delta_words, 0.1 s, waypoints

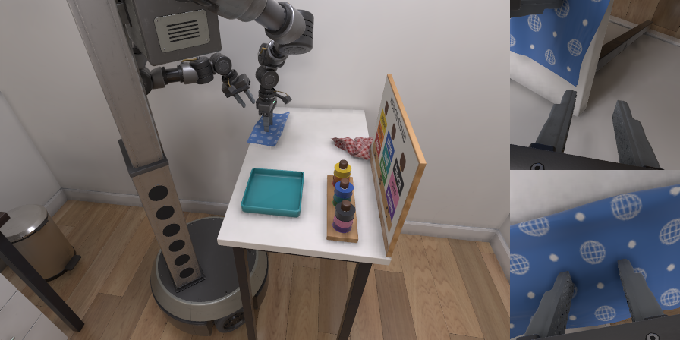R 18 657 1091, 0 100 0, -29 0 -96, 45. L -65 602 1197, 45 88 15, -89 42 17, 37. Base. Camera 1451, -4 63 77, 100 6 0

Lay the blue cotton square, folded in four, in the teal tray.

R down 3 tipaway 0 close 3 L right 0 B500500500
